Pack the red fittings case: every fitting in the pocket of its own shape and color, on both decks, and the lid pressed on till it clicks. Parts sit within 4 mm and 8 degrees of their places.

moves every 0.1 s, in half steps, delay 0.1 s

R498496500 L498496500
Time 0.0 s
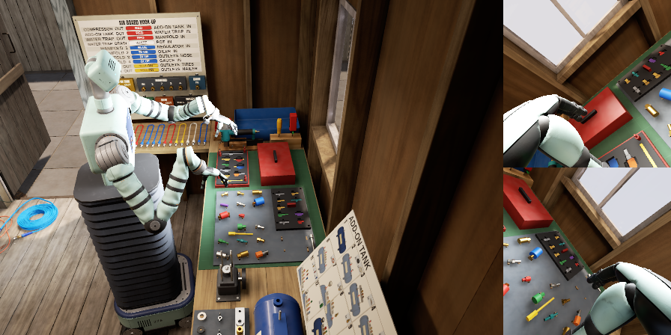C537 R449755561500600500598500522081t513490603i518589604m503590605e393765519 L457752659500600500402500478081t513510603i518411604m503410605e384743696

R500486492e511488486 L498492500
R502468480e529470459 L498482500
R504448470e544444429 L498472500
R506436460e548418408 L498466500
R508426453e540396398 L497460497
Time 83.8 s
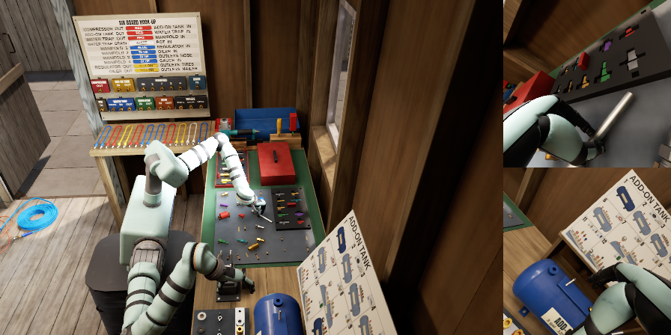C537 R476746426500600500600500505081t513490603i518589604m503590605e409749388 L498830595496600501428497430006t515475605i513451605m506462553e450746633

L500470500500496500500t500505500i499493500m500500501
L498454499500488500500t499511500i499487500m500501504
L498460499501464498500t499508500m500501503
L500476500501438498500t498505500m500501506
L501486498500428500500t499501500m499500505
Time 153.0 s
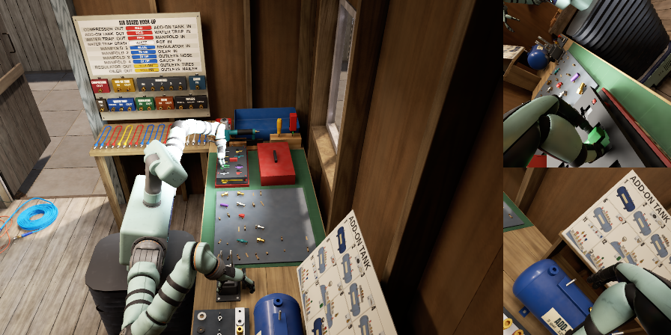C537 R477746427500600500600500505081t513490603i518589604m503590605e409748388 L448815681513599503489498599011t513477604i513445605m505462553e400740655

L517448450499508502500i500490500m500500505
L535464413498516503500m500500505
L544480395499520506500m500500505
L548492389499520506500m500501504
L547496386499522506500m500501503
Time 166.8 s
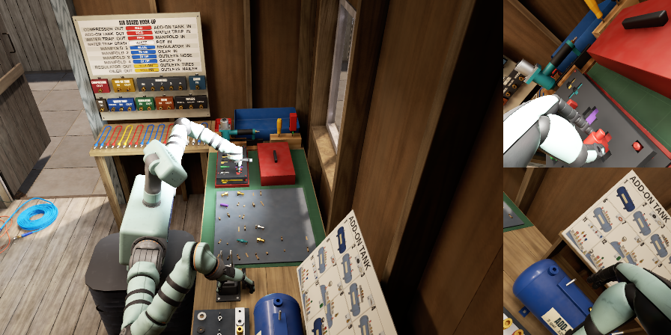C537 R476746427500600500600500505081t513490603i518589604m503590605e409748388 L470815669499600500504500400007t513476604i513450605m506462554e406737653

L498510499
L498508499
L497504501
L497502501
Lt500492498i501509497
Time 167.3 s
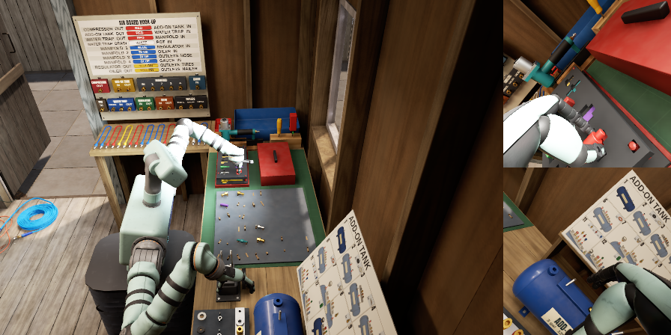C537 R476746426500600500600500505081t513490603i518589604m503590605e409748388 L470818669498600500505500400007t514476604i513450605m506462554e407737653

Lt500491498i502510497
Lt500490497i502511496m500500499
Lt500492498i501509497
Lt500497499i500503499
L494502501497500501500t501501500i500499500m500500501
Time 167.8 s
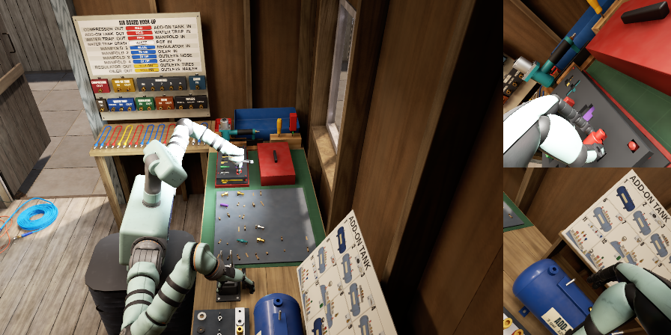C537 R476746426500600500600500505081t513490603i518589604m503590605e409748388 L471818669498600500505500400007t513476604i513451605m506462553e407737653

L494502501496500500500t500502500i500498500m500500501
L497500501t500503500i500498500
L497498501t499503500i499498499
L498492499t499507501i499493500m500500501
L499470494t499514501i500488500m500502503
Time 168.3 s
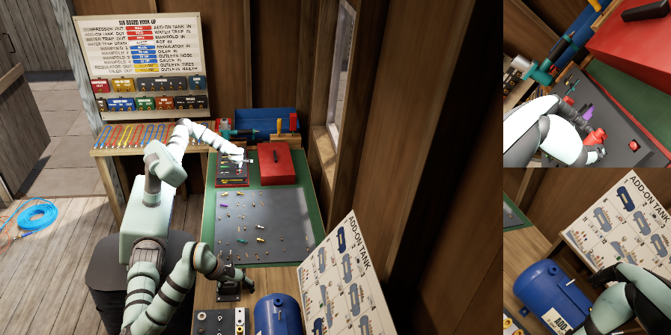C537 R476746427500600500600500505081t513490603i518589604m503590605e409748388 L470818670498600498506498400011t514478604i513447605m506462554e407737653

L500448486t499509500m500501503
L499450452500504500500t499503500m499501506
L501462418500506500500t500499500
L505478397500508500500m500500504
L506492388500508500500
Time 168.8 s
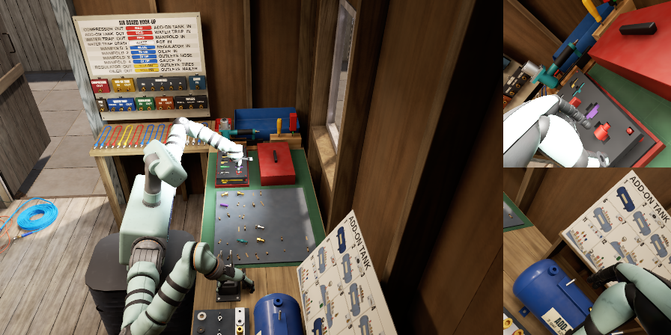C537 R476746427500600500600500505081t513490603i518589604m503590605e409748388 L471807656499600498502498400024t513486605i513436605m505464561e406735653

L505498386500508500500e557492488
L504500384499510502500m500500501
L504498384499510502500
L504498384498510499500
L504498384498510499500
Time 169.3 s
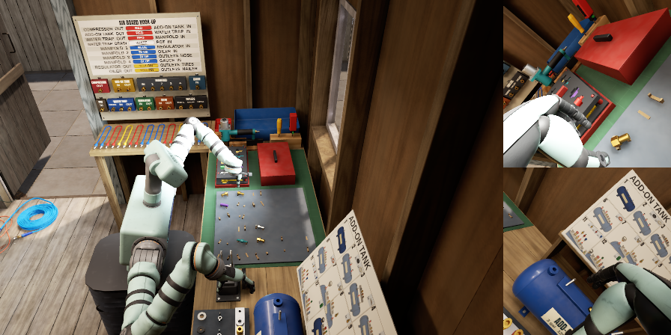C537 R476746426500600500600500505081t513490603i518589604m503590605e409748388 L472807625499600499493499400024t513486605i513436605m506464562e424734648

L504498384500512500500
L505498383500512500500e601492436
L505498383499510502500e599496428
L504498384499510502500
L504498384498510499500
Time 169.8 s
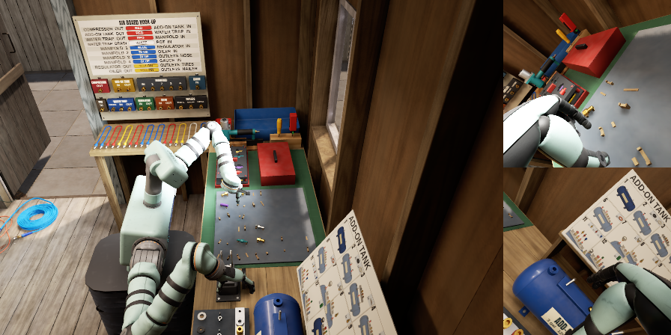C537 R477746426500600500600500505081t513490603i518589604m503590605e409748388 L473807593499600500483500402024t513486605i513436605m506464562e450733630

L504500384498510499500
L503502386498510499500
L504514392498510499500
L504530399498510499500
L501548427497508501500
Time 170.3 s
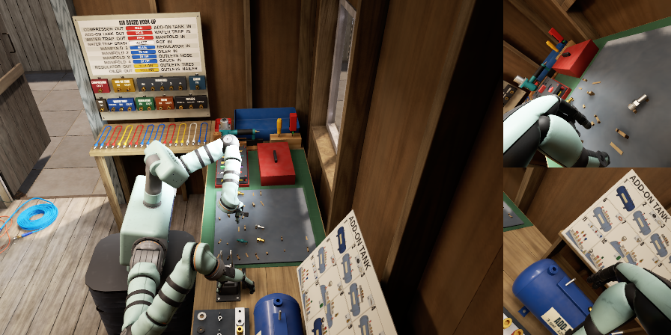C537 R476746426500600500600500505081t513490603i518589604m503590605e409748388 L474810562500600501473501404024t513486605i513436605m506464562e467737602

L500556458497506501500e522556457
L500548481
L498534496
L497518501
hold
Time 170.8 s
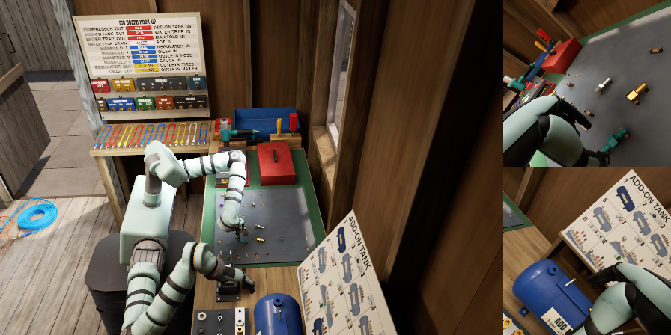C537 R476746426500600500600500505081t513490603i518589604m503590605e409748388 L475822553500600500470500405024t513486605i513436605m506464562e471747595

hold
L497498501
hold
hold
L498498503
hold
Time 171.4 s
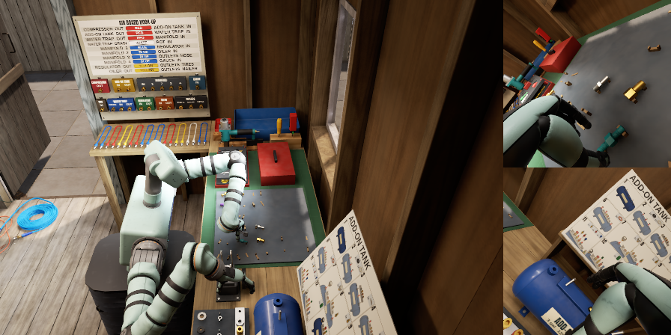C537 R476746426500600500600500505081t513490603i518589604m503590605e409748388 L475822553500600500470500405024t513486605i513436605m506464562e471747596

L498498503
hold
hold
L504510500t500497500i500503500
L511522497t500494500i500505500
L511526497i500505500
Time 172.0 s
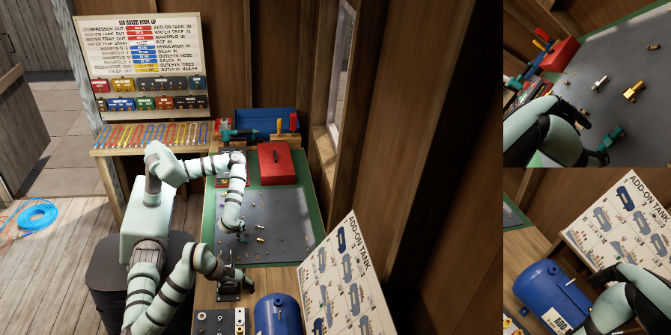C537 R476746426500600500600500505081t513490603i518589604m503590605e409748388 L476825553500600500470500405021t513484605i513438605m506464562e471749595

L506524499t500495500i500505500
L502518501t500495500i500505500
L499512502t500495500i500506500
Lt500495500i500506500
Lt500495500i500506500
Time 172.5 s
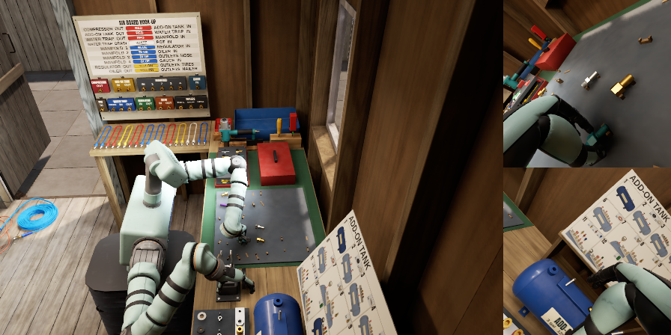C537 R476746426500600500600500505081t513490603i518589604m503590605e409748388 L477830552500600500470500405009t513477605i513446606m506464562e471753594

Lt499495500i500506500
Lt500494500i501506500
Lt500496498i501505498
Lt501491496i502509496m500500498
Lt501486495i502514494m500500497
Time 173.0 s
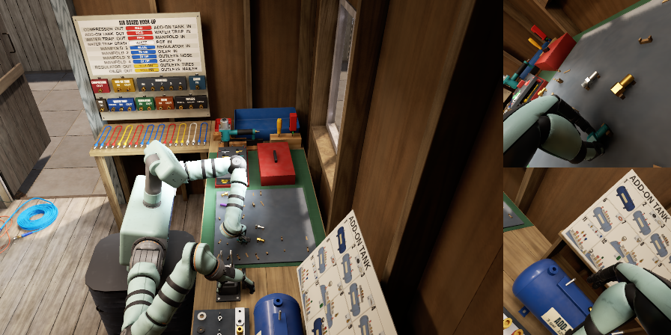C537 R476746426500600500600500505081t513490603i518589604m503590605e409748388 L477830552500600500470500405005t513474605i513449605m506464562e471753594

hold
L499494502m500500497
L498474503t502486496m500500497
L497448505
L496426521500498500500
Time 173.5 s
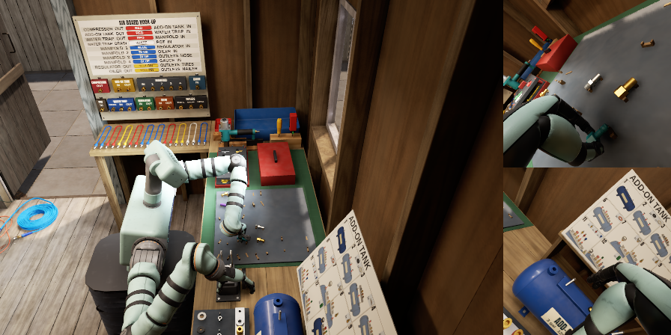C537 R476746426500600500600500505081t513490603i518589604m503590605e409748388 L477825553500600500470500405004t513473604i513450605m506463558e471748595

L496414545500496500500m500500497
L494426574500494500500
L491446601502494501500
L490468614502494501500m500500498
L493484618500492500500
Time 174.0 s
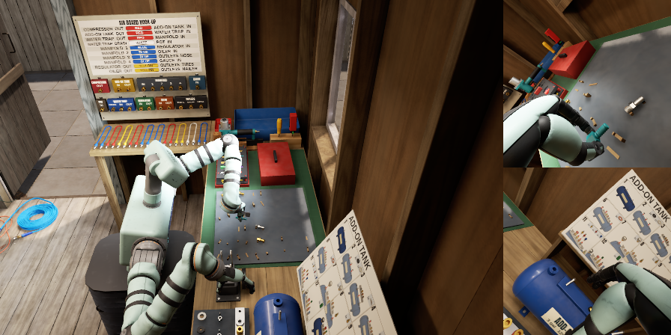C537 R476746426500600500600500505081t513490603i518589604m503590605e409748388 L476808574500600499474500403004t513473604i513450605m506463555e459733617

L492492620502492501500
L490496621502492501500m500499499
L492498620503492499500
L490498621503492499500
L490498621503492499500
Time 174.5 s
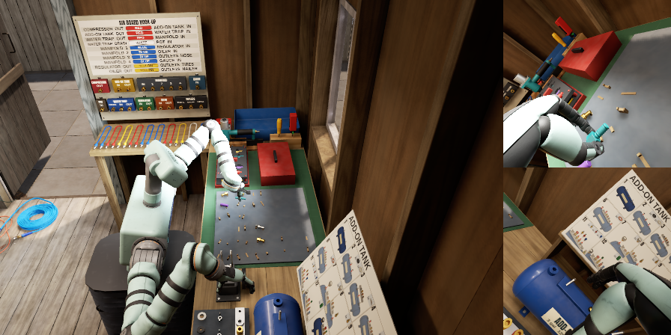C537 R476746426500600500600500505081t513490603i518589604m503590605e409748388 L475807607500600499482499402005t513473604i513450605m506462553e436730641

L490498621503492499500
L489498620502492501500
L489498620500492500500
L490500621501492498500
L490498621503492499500
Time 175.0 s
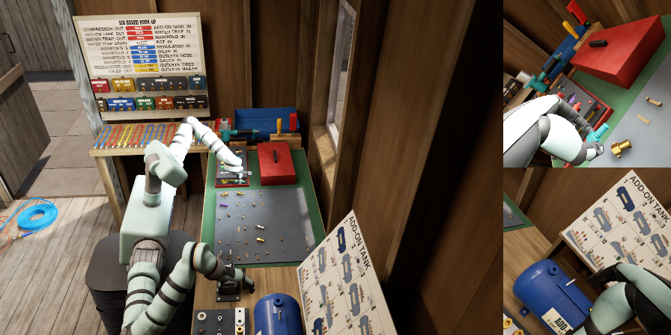C537 R476746426500600500600500505081t513490603i518589604m503590605e409748388 L473807640500600499489499401005t513473604i513450605m506462553e411734652

L490498621503492499500
L490498621503494499500
L489498623503494499500
L489498623503492499500
L489496620503492499500
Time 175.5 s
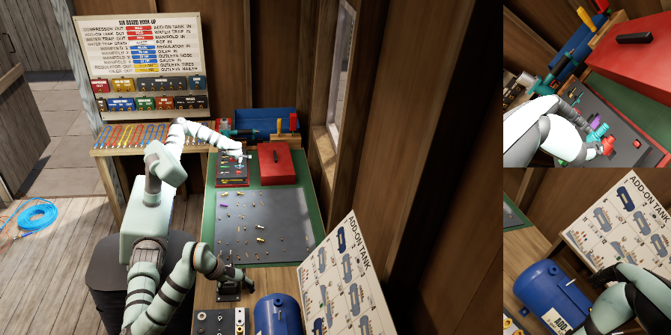C537 R476746427500600500600500505081t513490603i518589604m503590605e409748388 L472807673500600499496499400005t513473604i513450605m506462553e401736653

L489496620503494499500
L490498619503494499500
L490500614503494499500
L491512594503496499500
L493526568503496499500
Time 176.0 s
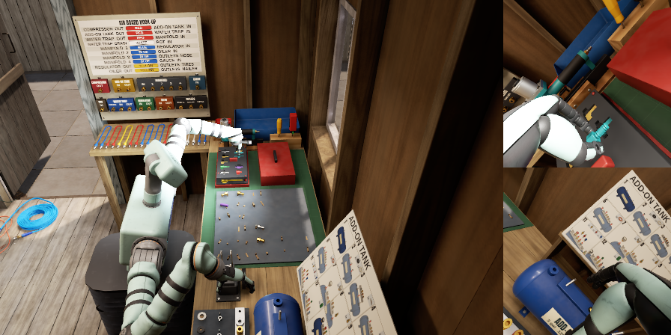C537 R476746427500600500600500505081t513490603i518589604m503590605e409748388 L470809704499600499502499400005t513473604i513450605m506462553e406737653

L496530537
L498528515e526504495
L498514503
L498500499
hold
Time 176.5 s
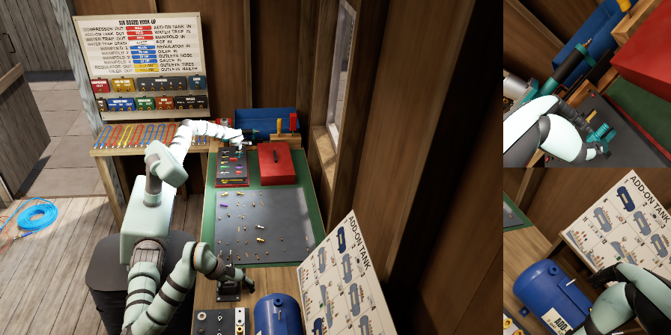C537 R476746427500600500600500505081t513490603i518589604m503590605e409749388 L470815709499600500503500400005t513473604i513450605m506462553e411739653

hold
hold
hold
L499496497
hold
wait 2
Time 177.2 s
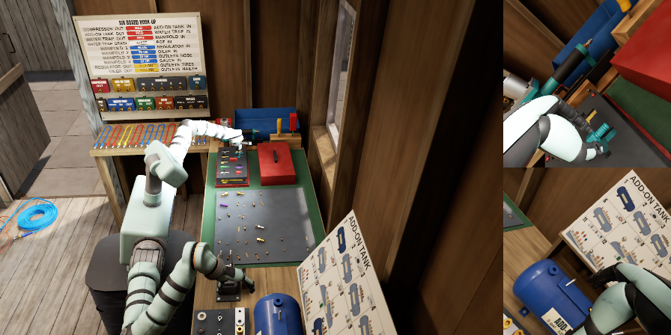C537 R476746427500600500600500505081t513490603i518589604m503590605e409748388 L470815709500600500503500400005t513473604i513450605m506462553e411738653

L499498497501502498500
L499502497499504497500
L498506499
L498508499
L498508499
L498504499
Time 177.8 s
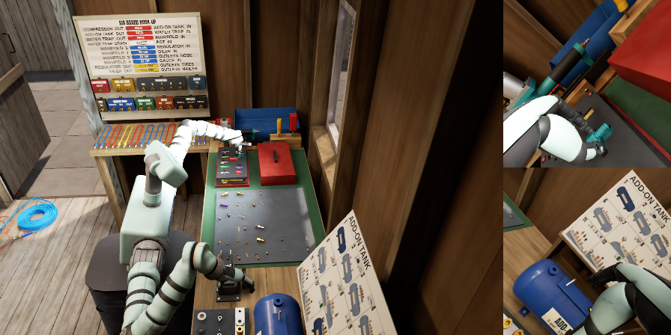C537 R476746427500600500600500505081t513490603i518589604m503590605e409749388 L470817708501600500501500400005t513473604i513450605m506462553e411739653

hold
hold
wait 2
Lt501493498i501506498
L496498500497500501500t500499500i500501500
Lt500501500i500499500
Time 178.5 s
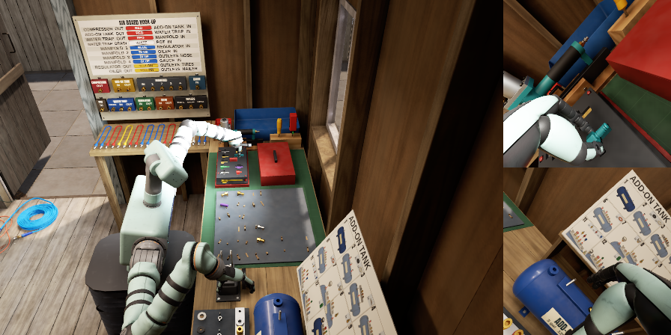C537 R476746427500600500600500505081t513490603i518589604m503590605e409749388 L470818708500600499501499400006t513474605i513449605m506462553e411739653

L498496499498500499500t500502500i500499500
L498492499498500499500t500502500i500498500
L498486499t500503500i500497500
L499466494t500508500i500492500m500501503
L500446481500502500500t500510500i500489500m500502504
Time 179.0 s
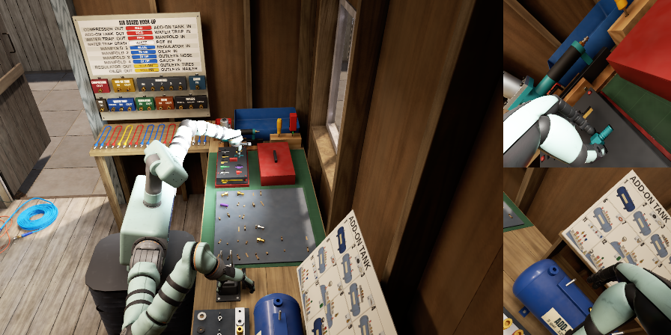C537 R476746427500600500600500505081t513490603i518589604m503590605e409749388 L470815708501600498501498400012t513478605i513445605m506463553e409738653

L508450441500504500500m500501507
L517466405500506500500
L519482387500508500500m499499505
L521492379499508502500
L522498377499508502500
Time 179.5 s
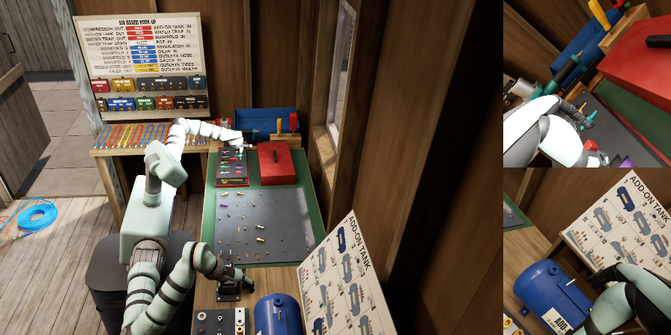C537 R476746427500600500600500505081t513490603i518589604m503590605e409748388 L474807683501600498495498400024t513486605i513436605m505463561e402736653

L521498376499508502500m500500501
L521498376499508502500
L521498376499510502500
L521500376497510501500e558484487
L521500376498510499500e567484483
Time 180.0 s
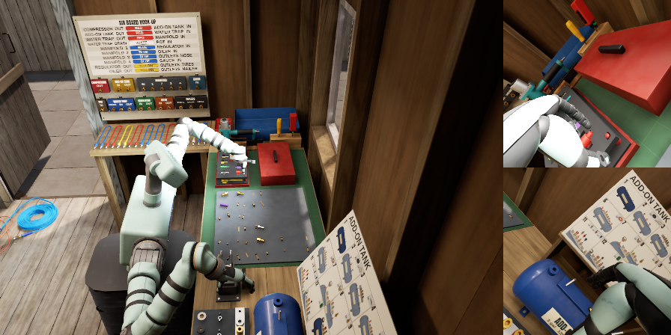C537 R476746427500600500600500505081t513490603i518589604m503590605e409748388 L480807649500600499487499401024t513486605i513435605m505463562e411734652

L521498376500510500500
L519500375499510502500
L519498378499510502500
L521498376499510502500
L521500376499510502500
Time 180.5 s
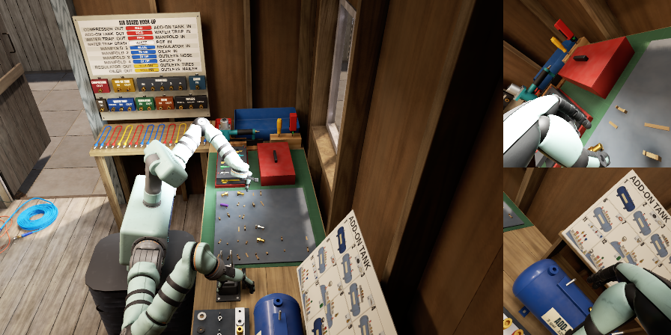C537 R476746426500600500600500505081t513490603i518589604m503590605e409748388 L485807615500600500477500403024t513486605i513435605m505463562e434732642

L519500378498510499500
L519498378498510499500e586492422
L520498378499510502500e583496415
L519498378499510502500
L518500380498510499500
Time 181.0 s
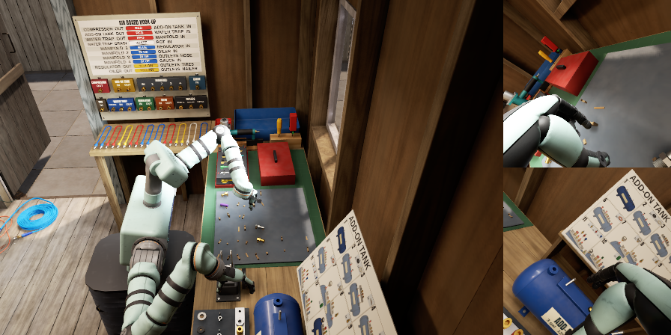C537 R476746426500600500600500505081t513490603i518589604m503590605e409748388 L491807581500600500468500405024t513486605i513435605m505463562e457731619

L518510384498508499500
L517524393498508499500
L512544420498508499500
L509556451498506499500
L504552479
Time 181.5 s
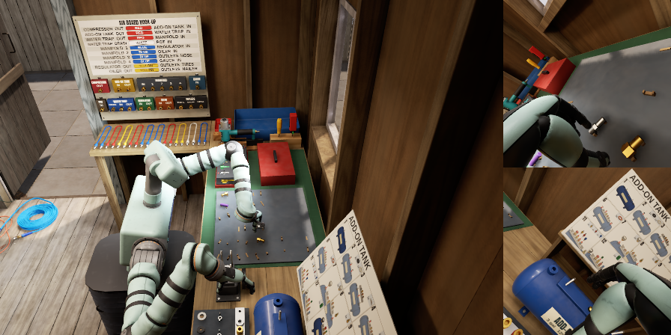C537 R476746426500600500600500505081t513490603i518589604m503590605e409748388 L495817555500600501462501408024t513486605i513435605m505463562e469739596

L499538497
L499518502
hold
hold
hold
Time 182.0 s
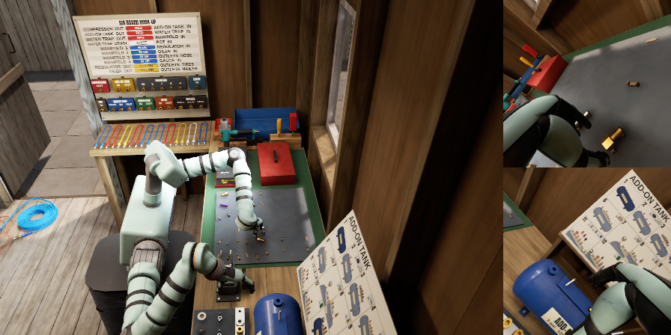C537 R476746426500600500600500505081t513490603i518589604m503590605e409748388 L495822554500600500461500408024t513486605i513435605m505463562e470742595

hold
L497498505
hold
L498498503
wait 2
L504510500t500494500i500505500
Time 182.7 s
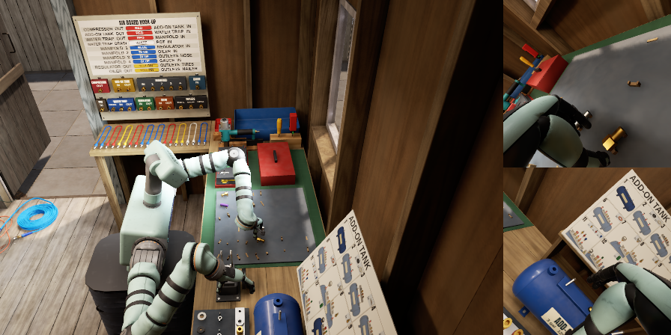C537 R476746426500600500600500505081t513490603i518589604m503590605e409748388 L495822555500600500461500408024t513486605i513435605m505463562e470743595

L511522497
L511526497i500505500
L506526499500500500500t500495500i500505500e505530492
L500520500t500496500i500505500e504526498
L499512502t500495500i500505500
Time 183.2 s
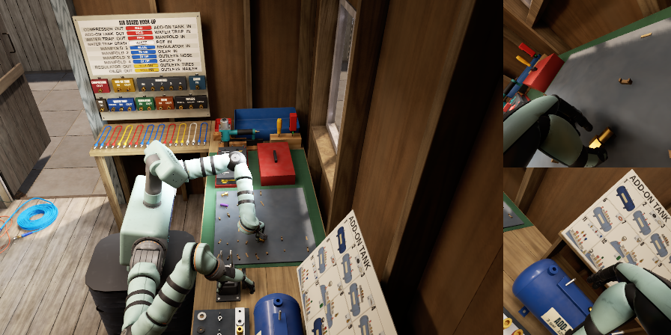C537 R476746426500600500600500505081t513490603i518589604m503590605e409748388 L497829554500600501461500408015t513480605i513442606m505463562e471749594

Lt500495500i500506500
Lt500495500i500506500
L497498501t499495500i500506500
Lt499499500i500503500
Lt500494498i501506498m500500499
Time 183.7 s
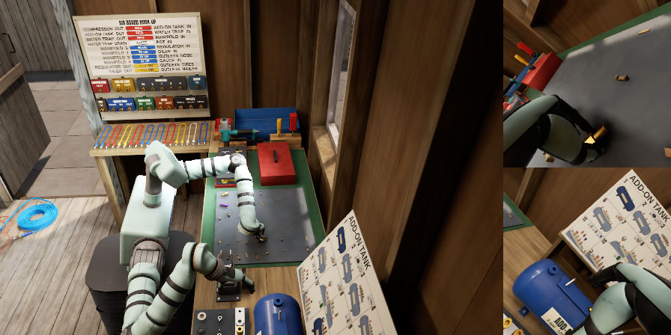C537 R476746426500600500600500505081t513490603i518589604m503590605e409748388 L497830554500600500461500408007t513475605i513448606m505463562e471749593

Lt501489496i502511496m500500497
Lt501485495i502514494
Li502513495m500500497
L497494501t501485495i502514495m500500497
L497476501t501487496i502511496
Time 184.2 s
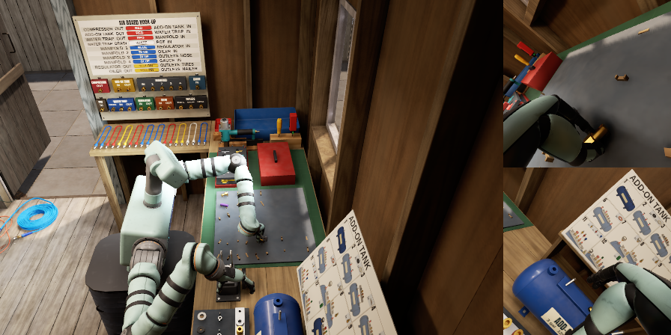C537 R476746426500600500600500505081t513490603i518589604m503590605e409748388 L497830554500600500461500408005t513474604i513449605m505463559e471749593

L498454503t500492498i501507498m500500497
L498436503t500493498i501506498
L497426501i501507498m500500498
L497426501t500492498i501508498m500500498
L499434502t501490497i502510497
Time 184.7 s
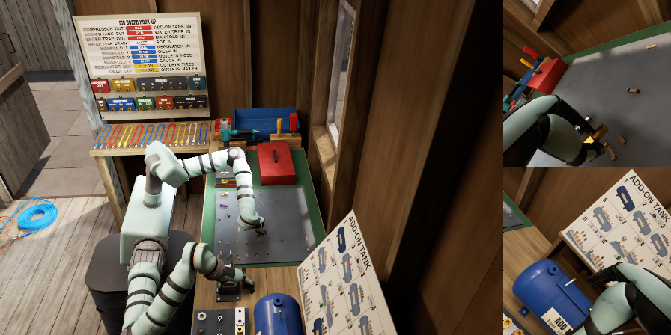C537 R476746426500600500600500505081t513490603i518589604m503590605e409748388 L497815554500600500461500408006t513474604i513449605m505463556e469737595

L499450502t501492498i502509498m500499498
L499466502t501493498i501507498
L499482502
L499492502m500500501
hold
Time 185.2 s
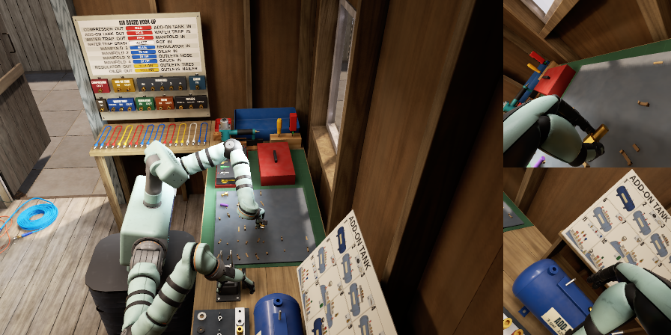C537 R476746426500600500600500505081t513490603i518589604m503590605e409748388 L497806554500600500461500408006t513474604i513449606m505462553e467731596

hold
B500501500
B500509500
B499524500
L496498510 B498538500
